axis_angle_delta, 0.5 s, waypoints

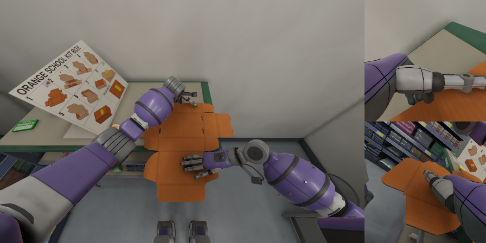R 280 -100 845, 1 18 -98, 4 98 18, 28, tips 55 104 74, 27 141 100, 4 153 102, -18 145 97. L 630 16 908, 7 0 -100, -100 1 -7, 29, tips 102 3 86, 20 -45 120, 5 -37 105, -10 -36 101. Base. Head 0 52. Camera 123 0 1383, 62 0 -79, 0 -100 0

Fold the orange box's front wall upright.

right position: 0.3 0.0 -0.8; rotation: 0.16 0.09 -0.98 0.8; gripper: 2.8; thumb: 0.0 0.0 0.0; index: 0.0 0.3 -0.4; middle: 0.0 -0.1 0.1; ring: 0.0 0.0 0.0
left position: -1.1 0.1 -1.3; rotation: 0.05 -0.93 -0.37 0.1; gripper: 1.1; thumb: 1.9 -1.6 -3.2; index: -0.1 0.7 -0.8; middle: 0.0 0.0 0.0; ring: 0.0 0.0 0.0
base: 0.0 0.0 0.0
head: 0.2 -0.1
